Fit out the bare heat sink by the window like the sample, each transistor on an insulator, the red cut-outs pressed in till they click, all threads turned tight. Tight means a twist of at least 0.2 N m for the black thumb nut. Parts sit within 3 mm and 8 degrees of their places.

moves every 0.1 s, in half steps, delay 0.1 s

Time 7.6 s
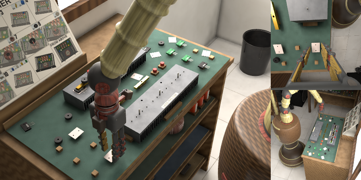C542 R475713417500600500579500438040e537558414

R504494500
hold
hold
hold
R500504500
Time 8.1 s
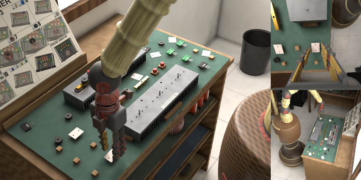C542 R475712417500600500579500438040e537558414

R501508502498500501500
R503510501
R503508501
R502508499
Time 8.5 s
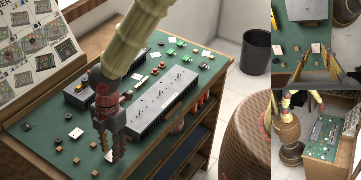C542 R475715417500600499579500438040e536559415

R502506499500500500487
R502502499
hold
R502498499
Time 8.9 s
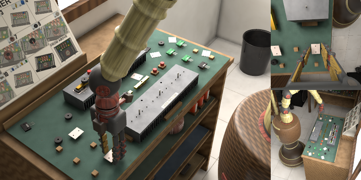C542 R475716417500600499579500438040e535560415

hold
hold
hold
hold
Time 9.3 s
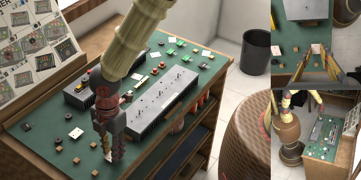C542 R475716417500600499579500438032e535560415

hold
R502482499
R503466501
R507444508
R516430519
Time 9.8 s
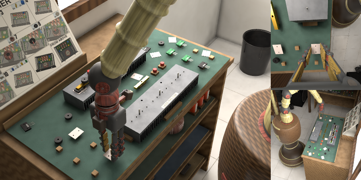C542 R476709418499600499579500438032e538556415

R526424539
R540430557
R549444571
R552458578
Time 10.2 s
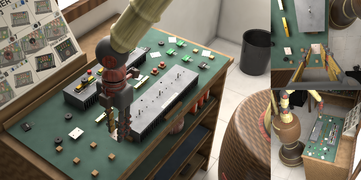C542 R482697428499600499579500438032e551548419

R556474583
R560486586
R560498586
R558512582
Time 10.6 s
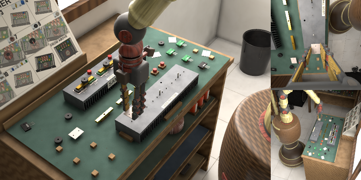C542 R495694448499600498579500438032e559544425

R549530569
R535542551
R519542527
R507532508
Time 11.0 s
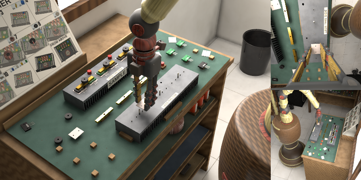C542 R501701457500600499579499438032e558547431

R504516499
R503504497
hold
hold
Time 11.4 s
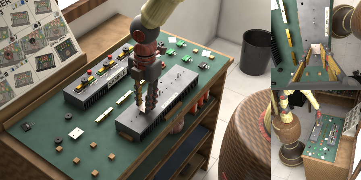C542 R501703456500600499579500438032e556548432

hold
R503500501
R503504501
R503506503499500503500
R503504501
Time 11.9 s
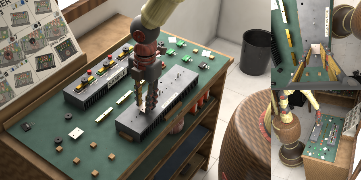C542 R501704457499600499579500438032e556549433

R502502499
R501502497
R501502497
R502500499502500499500
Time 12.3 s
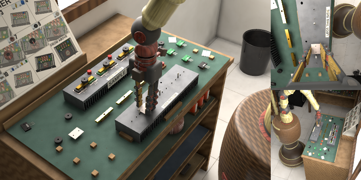C542 R501706457499600499579500438032e555549433

R502500499
R502498499502500499500
hold
hold
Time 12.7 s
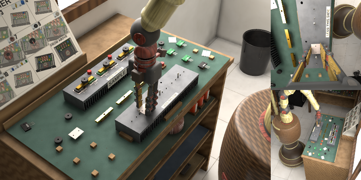C542 R501706457500600500579500438032e555550433

R502498499500500500510
R502498499500500500505
hold
hold
hold
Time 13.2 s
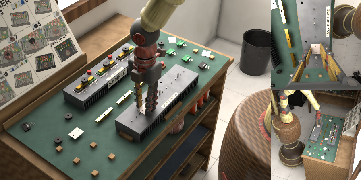C542 R501706457500600500579500438036e554550433

hold
hold
hold
R504484499
R505468502500502500507
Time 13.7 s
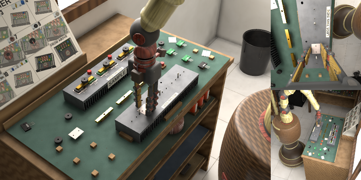C542 R501704457500600500579500438037e555549433

R514452520501512502500
R528450543500524500500
R540460570500538500500
R549472586500548500500
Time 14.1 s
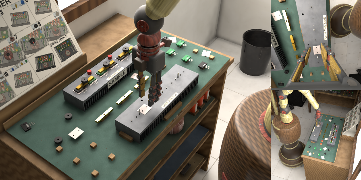C542 R507696467499600500565500424044e563545433

R554484595499554498500
R555490596501556497500
R555496596501556497500
R554498595502556499500
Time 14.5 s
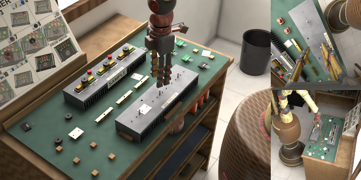C542 R516695485499600499536499407044e567545441

R555500596502556499500
R555504596502556499500
R555508596501556497500
R555510596501554497500
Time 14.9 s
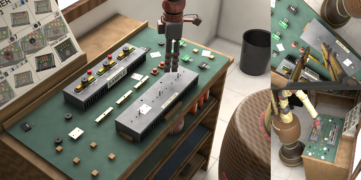C542 R527696504499600499498499400044e570547451

R553514597504554499500
R553518595504554499500
R554526593502554499500
R552534589502552499500
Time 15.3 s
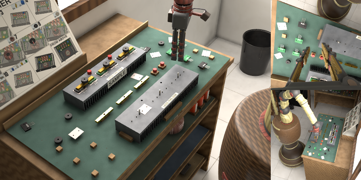C542 R537700524499600499461499408044e572553463

R545544577502544499500
R534546560502534499500
R520542535502522499500
R510532515502512499500
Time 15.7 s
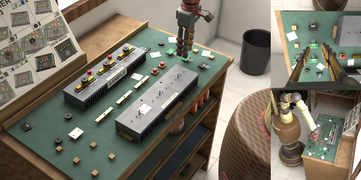C542 R544709537499600499439499421044e573560475

R503516503
hold
hold
hold
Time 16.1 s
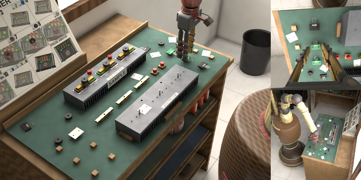C542 R545711538500600500438500422044e573562476

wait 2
R504504499
R506508498500498500500
R506510498
R504506500
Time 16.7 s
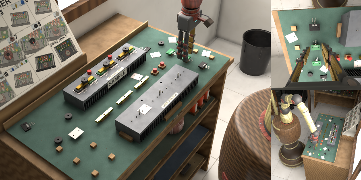C542 R545713537500600500438500421044e573563477

R502506499
R502506499
hold
hold
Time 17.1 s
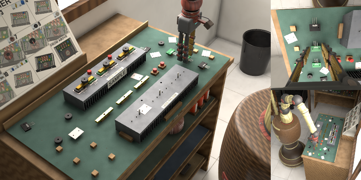C542 R545715537500600500438500421044e572564478

R502496499503500501460
R502496499500500500460
R502496499500500500460
hold
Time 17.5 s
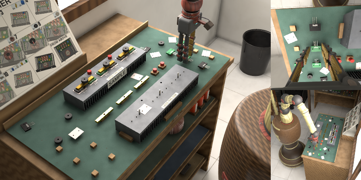C542 R545715538500600500438500421044e572564478

hold
hold
hold
R503496497500500500461
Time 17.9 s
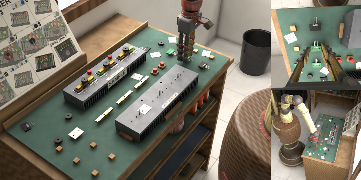C542 R545715538500600500438500421036e572564477

hold
hold
R502498499
hold
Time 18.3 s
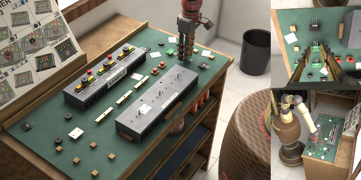C542 R545715537500600500438500421035e572564477

hold
hold
R502482499
R500466494
R490448480
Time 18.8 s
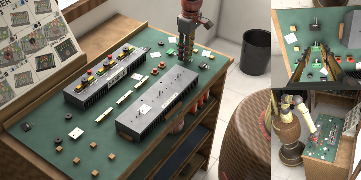C542 R545713538500600500438500421035e573562476

R481442458
R468440435
R460450419
R452460411
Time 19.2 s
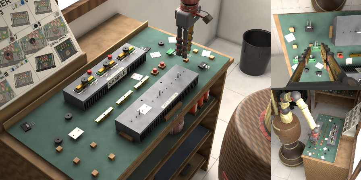C542 R540702528500600501438501421035e573553464

R451470408
R450476406
R452480405
R452482405
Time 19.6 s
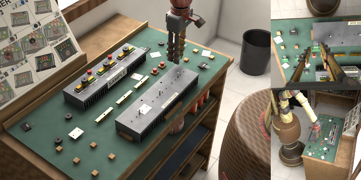C542 R528696507500600501438501421035e570548452

R452486405
R449488404
R449490404
R449494404
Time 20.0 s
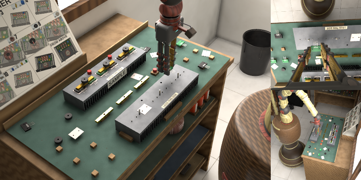C542 R518694488500600501438501421035e568545442

R449498404
R449502404
R450504406
R456508414
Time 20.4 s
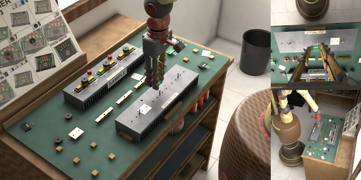C542 R509695471500600501438501421035e564544434

R463510427
R473514448
R485514467
R494510485
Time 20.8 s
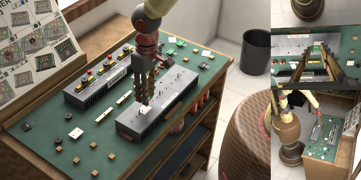C542 R501697458500600501438501421035e560546430

hold
hold
hold
R502498499
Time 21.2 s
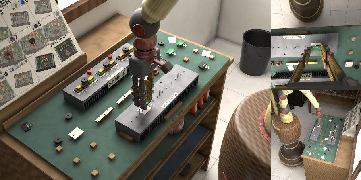C542 R501698457500600500438500421035e559546430

R500502500502502499500
R500504500
R499508498
R502508499
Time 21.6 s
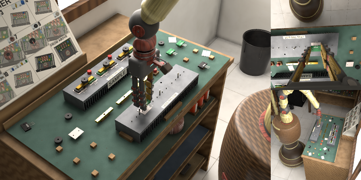C542 R500699457500600501438501422035e558547431

R504510499
R504508499
R504510499
R502508499
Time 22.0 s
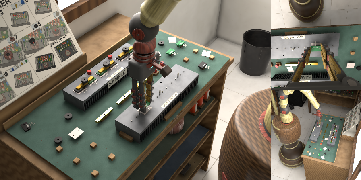C542 R500702457500600501438501422035e557548431

R502508499
R502504499
R504506499
R502506499
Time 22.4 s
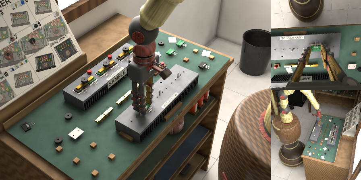C542 R500704457500600501438501422035e555549432

hold
hold
R502498499500500500510
R502498499500500500506
hold
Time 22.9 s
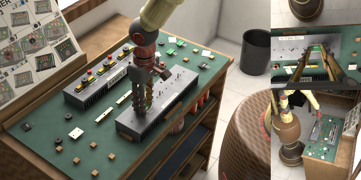C542 R500705457500600500438500422035e555549432

hold
hold
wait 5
R503496497
hold
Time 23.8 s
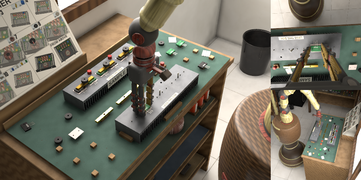C542 R500705457500600500438501422041e555550432

hold
hold
R502484499
R502466499
R501442497
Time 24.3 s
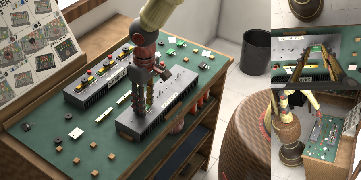C542 R500702457500600500438501422041e557548431

R494430496500508500500
R461444488500534500500
R424468476500562500500
R402496470499578498500
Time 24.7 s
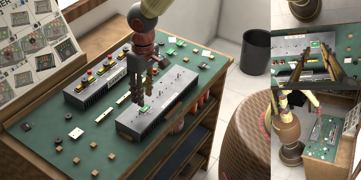C542 R496692455500600501427500432041e558545428

R398506469500582500500
R402514470498582501500
R407516470499582503500
R407520472499580503500
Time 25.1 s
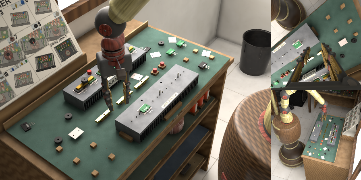C542 R472695448502600500401502489041e544552428

R407528470501580504500
R409536471501578502500
R414544472501572502500
R427550477500560504500
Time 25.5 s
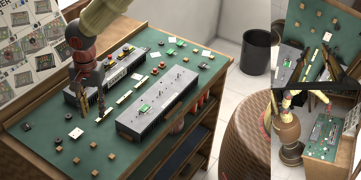C542 R456701443502600500407502536041e530562426

R446552483500546504500
R470542490499528503500
R489530494501514502500
R499514498
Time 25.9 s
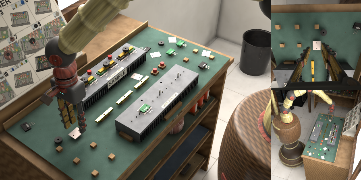C542 R445711440501600499421501561041e522571426

R502504499
hold
hold
R502502499
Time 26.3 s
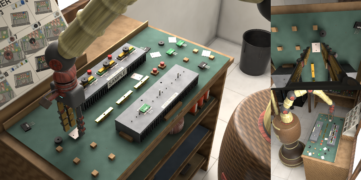C542 R445713440500600500421500562041e521571426

R501508497
R501510497
R501508497
R502506499
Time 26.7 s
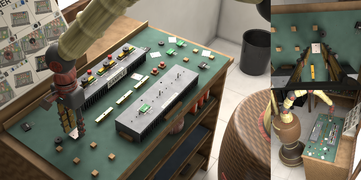C542 R445715440500600500421500562041e520573426

R504506499501500502487
R504502500
R504498500
hold
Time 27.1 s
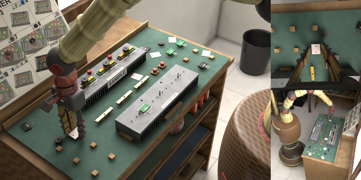C542 R445716440500600500421500562037e520573426

hold
hold
hold
hold
R504482499
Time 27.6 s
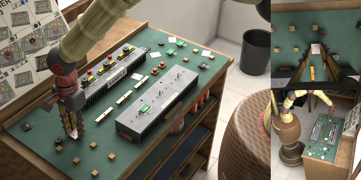C542 R445716440500600500421500562032e520573426

R506466500
R522446502
R545438504
R571440506
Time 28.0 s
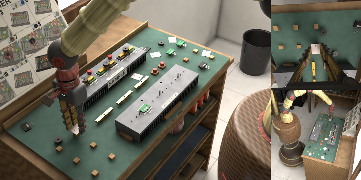C542 R449708441499600500421499562032e526566426

R589452508
R602466509
R605476510
R608488511
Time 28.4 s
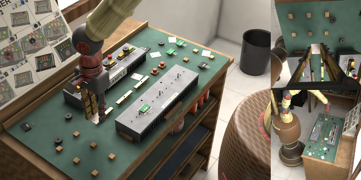C542 R471700443499600500421499562032e540555426

R605494510
R598504509
R585508507
R560514504
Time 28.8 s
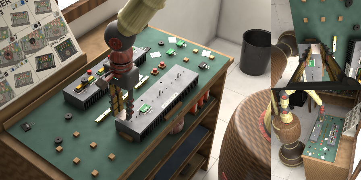C542 R488701445499600500421499562032e551550426

R535514501
R515510500
hold
hold
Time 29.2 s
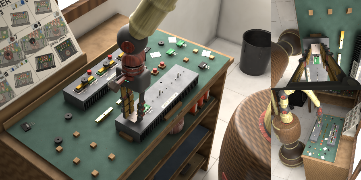C542 R492704445500600500421500562032e552550427

hold
R502498499
R502502499
R502506499
R502504499
